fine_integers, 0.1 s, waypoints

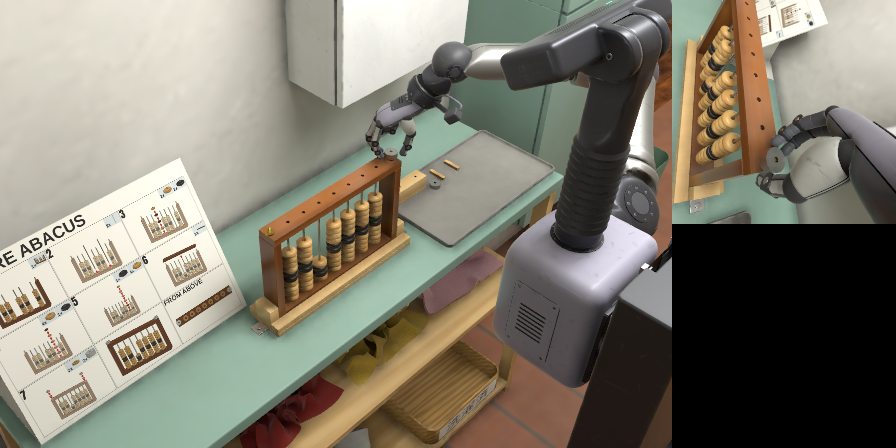R 488 -128 227, 0 -1 -100, 71 71 -1, 28, tips 12 19 104, 20 60 106, 5 60 105, -8 34 55. Base. Camera -277 762 1086, 54 -52 -66, -70 -71 0
48765,-12784,22731,-12010,-29023,124,2828,1209,1898,10421,2008,5971,10561,482,6001,10506,-827,3392,5535,0,0,0

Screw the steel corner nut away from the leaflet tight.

48908,-12924,22731,-416,-31409,62,2314,1309,2198,10421,2008,5471,10561,482,5651,10506,-826,3392,5545,-43,-15,0
